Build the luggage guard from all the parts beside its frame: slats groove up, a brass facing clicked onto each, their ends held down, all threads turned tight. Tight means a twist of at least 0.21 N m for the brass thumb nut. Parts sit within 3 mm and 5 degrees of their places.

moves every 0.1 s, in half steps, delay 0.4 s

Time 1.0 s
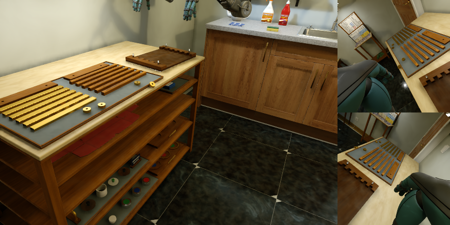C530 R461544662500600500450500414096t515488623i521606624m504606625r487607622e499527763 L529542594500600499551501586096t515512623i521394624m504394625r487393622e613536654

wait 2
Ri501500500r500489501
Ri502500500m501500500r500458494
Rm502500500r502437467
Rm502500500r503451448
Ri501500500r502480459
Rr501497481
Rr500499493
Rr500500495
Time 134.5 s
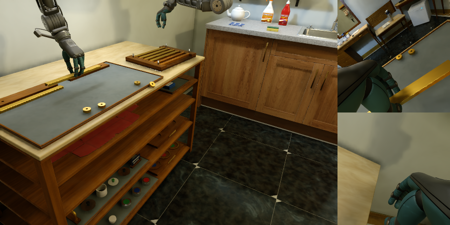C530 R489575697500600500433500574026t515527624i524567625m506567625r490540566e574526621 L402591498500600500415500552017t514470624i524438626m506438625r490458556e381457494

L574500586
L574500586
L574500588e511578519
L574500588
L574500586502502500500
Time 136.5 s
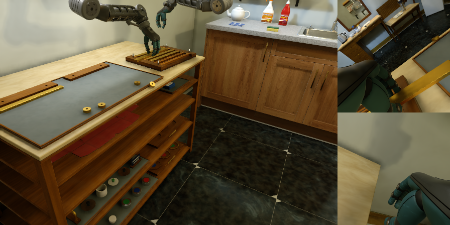C530 R489575697500600500433500574026t515527624i524567625m506567625r490540566e574526621 L479591587501600502416499555017t514470624i524438626m506438625r490458556e411529531

L564514573502502500500
L542528548
L518536522
L501526504
L500508500
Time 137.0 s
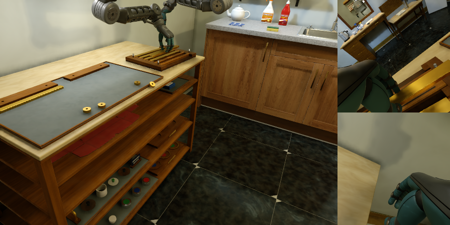C530 R489575697500600500433500574026t515527624i524567625m506567625r490540566e574526621 L498592609501600502417499555017t514470624i524438626m506438625r490458556e428535554

Lt501486496i498508497m500506498r500499500
hold
L498502498
L500510498498500500500
L500518498496502501500
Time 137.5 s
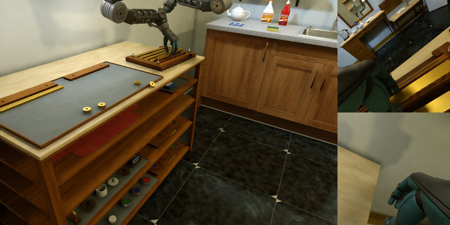C530 R489575697500600500433500574026t515527624i524567625m506567625r490540566e574526621 L504598616501600503417499556017t514470624i524438626m506438625r490458556e434535561

L502520500
L500520500
L500516500
L500512500
hold
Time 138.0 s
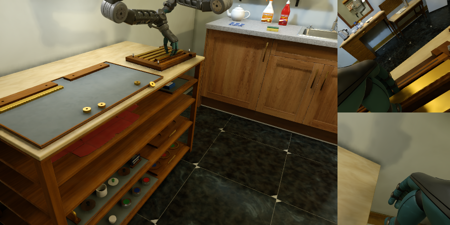C530 R489575697500600500433500574026t515527624i524567625m506567625r490540566e574526621 L504600615501600502418500557017t513470624i523439625m506438625r490457556e434535561

hold
L498496500
L498488500
L500480500
L500478500
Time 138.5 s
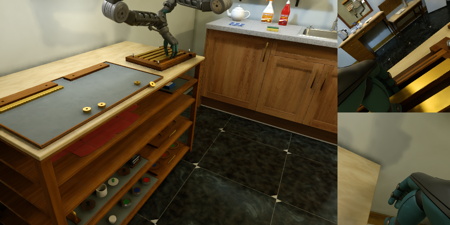C530 R489575697500600500433500574026t515527624i524567625m506567625r490540566e574526621 L504603615501600501418500557017t514470624i523439625m506438625r490457556e435535562

L500486500
hold
L500498500
hold
L500500500500500498500
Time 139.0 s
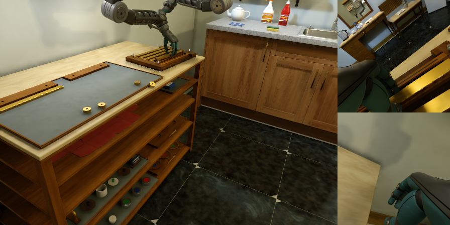C530 R489575697500600500433500574026t515527624i524567625m506567625r490540566e574526621 L504599615501600501418500557017t513470624i523439625m506438625r490457556e434535562

L500506500503500495500
L500512498507498495500
L500516498505498495500
L500516500
L500514502
L502510500
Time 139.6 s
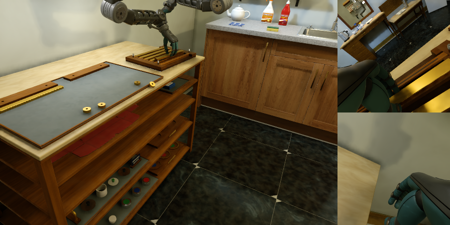C530 R489575697500600500433500574026t515527624i524567625m506567625r490540566e574526621 L504600616502600503418500557017t513470624i523439625m506438625r490457556e434535561

hold
L500502500
hold
hold
Lt501489498i500505499m500505498
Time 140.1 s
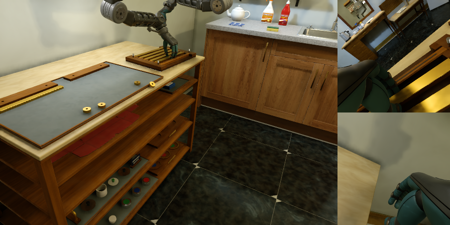C530 R489575697500600500433500574026t515527624i524567625m506567625r490540566e574526621 L504604615504600504417501556017t513470624i523439625m506438625r490457556e434535560

Lt500496499i500502499m500502499
Lt500501500i500499500m500499500
Lt500503500i499497500m500497500
Lt500503500i500497500m500497500
Li500498500
Lt501500500i500498500m500498500r500501502
hold
L500498500
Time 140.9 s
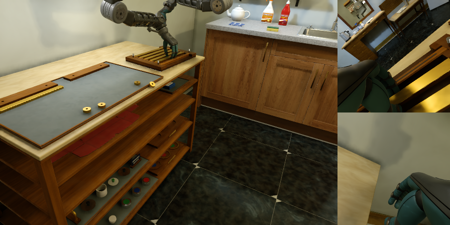C530 R489575697500600500433500574026t515527624i524567625m506567625r490540566e574526621 L504604615504600504417501556021t513473625i523437625m506436625r490457556e434535560

L500486500
L504472501r500501502
L521474503497504505500r500501505
L535486503491506507500t501500500r500501506
L535504503491506505500r500501505
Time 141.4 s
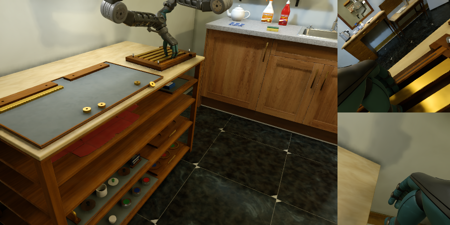C530 R489575697500600500433500574026t515527624i524567625m506567625r490540566e574526621 L504604615504600504417501556025t514473624i523434625m506433625r490458557e434535560

L518518501r500501503
L504524499r500501502
L500522498e499498508
L499524496t499500500r500500501
hold
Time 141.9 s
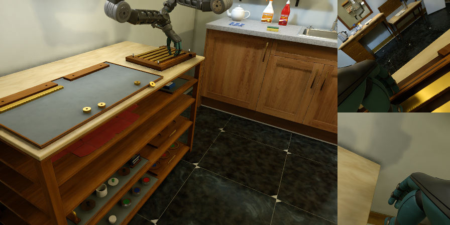C530 R489575697500600500433500574026t515527624i524567625m506567625r490540566e574526621 L509600616501600500419501559025t515474624i523434625m506433625r490459564e438535564

Lt497500501
hold
L497518492t496501501i501499500
L497508492
L495494493
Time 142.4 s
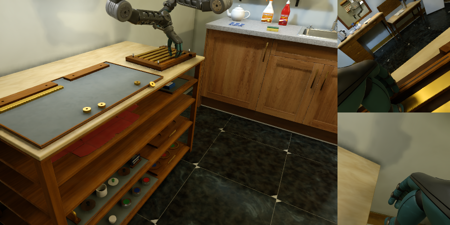C530 R489575697500600500433500574026t515527624i524567625m506567625r490540566e574526621 L510601617500600500419499559024t517473624i523434625m506433625r490460566e439534567

L481486495
L465484499500500498500
L467504499t501500500
L482524499
L494528499500500500500
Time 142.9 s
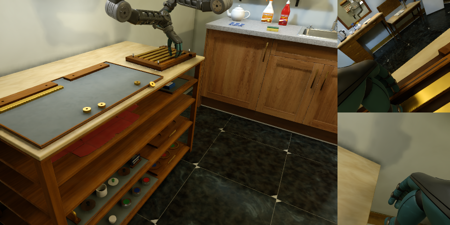C530 R489575697500600500433500574026t515527624i524567625m506567625r490540566e574526621 L510600616500600500419500559025t514474625i524433625m506433625r490460566e438535566

L498520502t501500500
L500510500
hold
hold
Lt500494500i500505500m500504500
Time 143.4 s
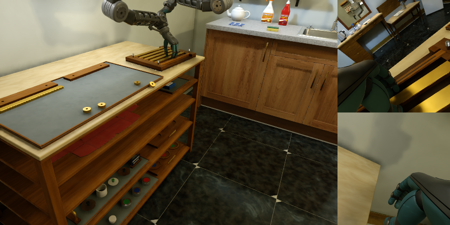C530 R489575697500600500433500574026t515527624i524567625m506567625r490540566e574526621 L504603615500600500419500559026t514474625i524433625m506433625r490460566e434535564

hold
Lt500497500i500505500m500504500
Lt500497499i499501500m500501500
L500502500t501492498i499503499m500502499r500500499
L500502500t502486496i499505498m500505498r500500497
L500500500t502483495i499507498m500506497
L500494500r500500497
L500486500m499507498r500500497
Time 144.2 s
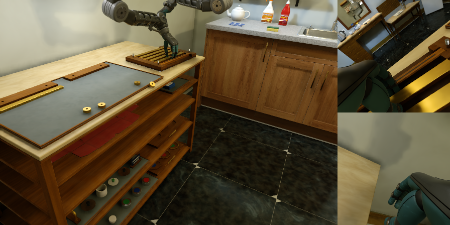C530 R489575697500600500433500574026t515527624i524567625m506567625r490540566e574526621 L504604615500600500419500559019t515471625i524437626m506437625r490460566e435534565

L502478500
L502478500r500500497
L500486500
Lt501485496m500507497r500499497
L500498500
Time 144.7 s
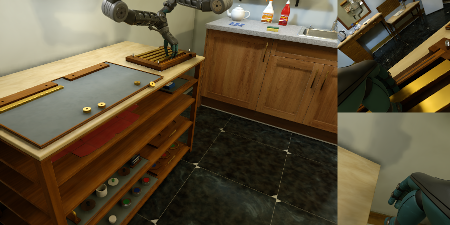C530 R489575697500600500433500574026t515527624i524567625m506567625r490540566e574526621 L504602615500600500419500559017t515469624i524437626m506437625r490460561e434534564

hold
Lr500499499
L500504502504502497500
L501510504
L501514504504502497500r500499499
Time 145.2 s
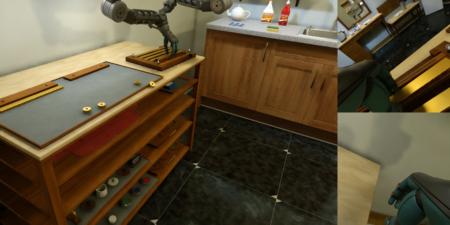C530 R489575697500600500433500574026t515527624i524567625m506567625r490540566e574526621 L504600615500600500419500559017t515469625i524437626m506437626r490459557e433534564

L500512502
L500510500
L500510500
hold
hold
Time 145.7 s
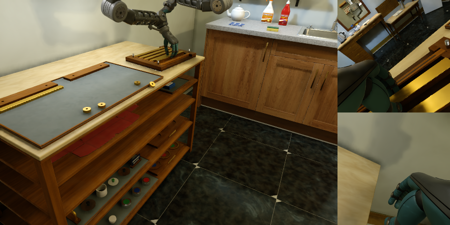C530 R489575697500600500433500574026t515527624i524567625m506567625r490540566e574526621 L504602616502600503420500560017t515469625i524437626m506437626r490457556e434534564

hold
Lt500489497i499506498m500505498
Lt500496499i500502499m500502499
Lt500501500i500499500m500499500
Lt500503500i500497500m500497500
Lt500503500i500496500m500496500
hold
Li500499500m500499500r500501503
Lt500501500r500501504
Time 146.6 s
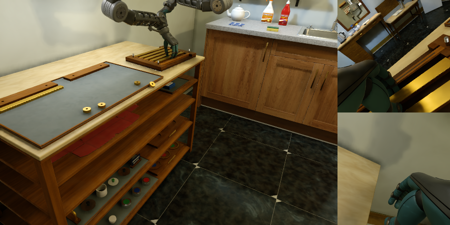C530 R489575697500600500433500574026t515527624i524567625m506567625r490540566e574526621 L504604616502600503420500560019t515470625i524436625m506436626r490457556e434534564

L500498500r500501503
L500486500
L502474500
L520476499498498502500r500501503
L536486498494498503500r500501505
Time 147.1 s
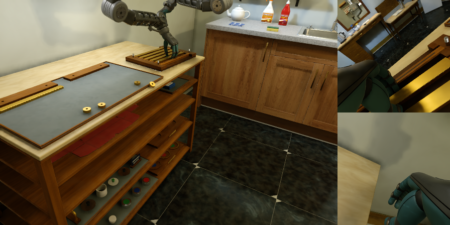C530 R489575697500600500433500574026t515527624i524567625m506567625r490540566e574526621 L504604616502600503420500560025t515473625i524433625m506433625r490458558e434534564

L536504498r500501505
L518518499
L504524497500498502500r500500502
L500522498
L499524496498500500500
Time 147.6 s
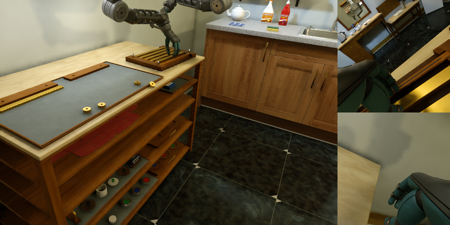C530 R489575697500600500433500574026t515527624i524567625m506567625r490540566e574526621 L508599616501600501420500559025t514473625i524433625m506433625r490459562e436534565

hold
Lt498499500
hold
L497518494t497500500i500499500m500499500
L497502494t497501500
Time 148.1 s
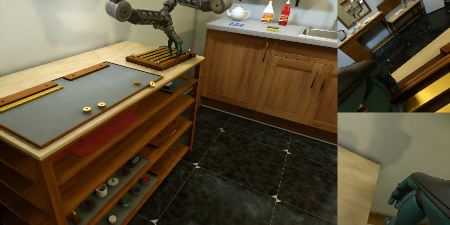C530 R489575697500600500433500574026t515527624i524567625m506567625r490540566e574526621 L511601616499600501419499559026t517474624i524433625m506433625r490460566e438534567

L493480491
L479452479t498501501
L458438462t500500501
L438458439500498498500t501500500e439502431
L426484425
L420500417
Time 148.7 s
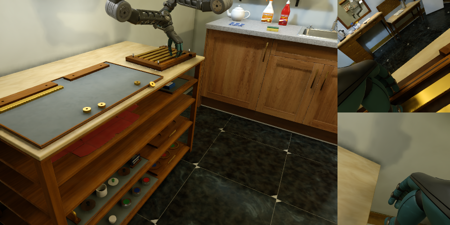C530 R489575697500600500433500574026t515527624i524567625m506567625r490540566e574526621 L510600615499600500419499559027t514474624i524432625m506432625r490460566e437535566

L419504420500498500500
L419504422
L419502420
L421502421498498500500
L421504419
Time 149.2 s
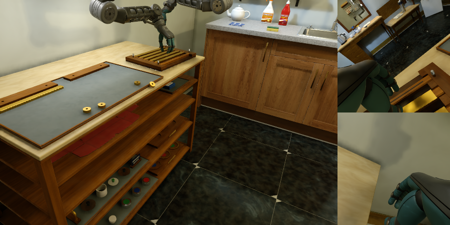C530 R489575697500600500433500574026t515527624i524567625m506567625r490540566e574526621 L495591600500600500419500558027t515474624i524432625m506432625r490460566e421534549

L421504419
L419502422
L419502422500498500500
L421502419
L421502419
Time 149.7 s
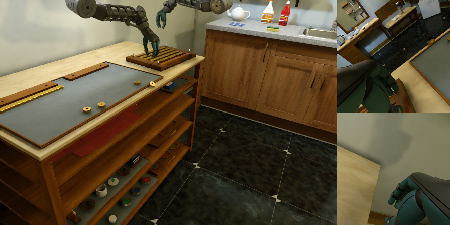C530 R489575697500600500433500574026t515527624i524567625m506567625r490540566e574526621 L474592579500600500418500557027t515474624i524432625m506432625r490460566e404524527

L419504422
L421504421500498500500
L421502419
L421502419
L419502420
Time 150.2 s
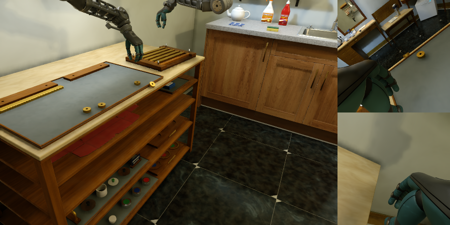C530 R489575697500600500433500574026t515527624i524567625m506567625r490540566e574526621 L453593559500600501417500556027t515474624i524432625m506432625r490460566e391505509

L419502422498498500500
L421502421
L421504419500498500500
L421502419
L419502420
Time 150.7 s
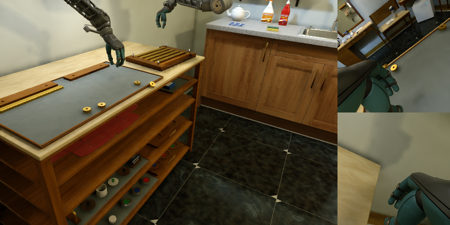C530 R489575697500600500433500574026t515527624i524567625m506567625r490540566e574526621 L433593538500600501417500555027t515474624i524432625m506432625r490460566e384484498

L421502421
L421502421500498500500
L421502419
L419502420
L421502421
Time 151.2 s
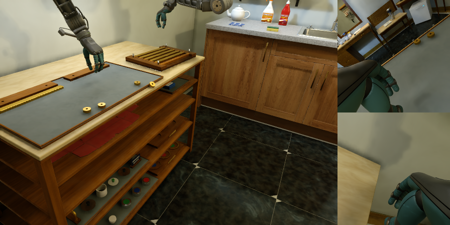C530 R489575697500600500433500574026t515527624i524567625m506567625r490540566e574526621 L412594517500600500416500554027t515474624i524432625m506432625r490460566e382467495

L421502421500498500500
L421502419
L421502419
L423502421498498500500
L424508425
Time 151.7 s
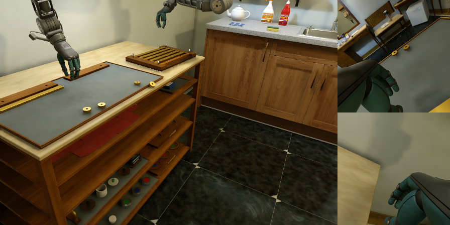C530 R489575697500600500433500574026t515527624i524567625m506567625r490540566e574526621 L391594497500600501415500553027t515474624i524432625m506432625r490460566e381461494

L431516432
L452528453
L476534475
L493526493500500502500
hold
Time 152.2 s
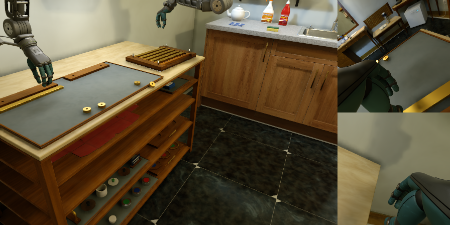C530 R489575697500600500433500574026t515527624i524567625m506567625r490540566e574526621 L371595476501600500414500551027t515474624i524432625m506432625r490460566e382465494

hold
L500500500
hold
L500510500498500500500
L500520500
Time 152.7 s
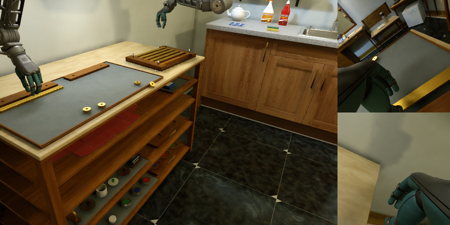C530 R489575697500600500433500574026t515527624i524567625m506567625r490540566e574526621 L364601470500600501414500551027t515474624i524432625m506432625r490460566e383474495

L502528502
L502528502
L500522500
L498516500
hold
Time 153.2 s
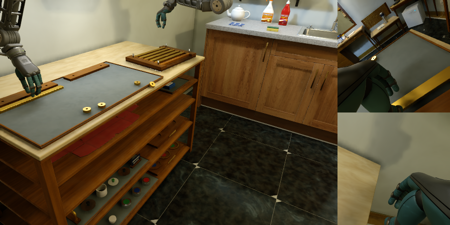C530 R489575697500600500433500574026t515527624i524567625m506567625r490540566e574526621 L364603469500600500414500551027t515474624i524432625m506432625r490460566e383477496

L500504500
hold
Lt501500501
Lt501501501i500505500m500505500
Lt501501500
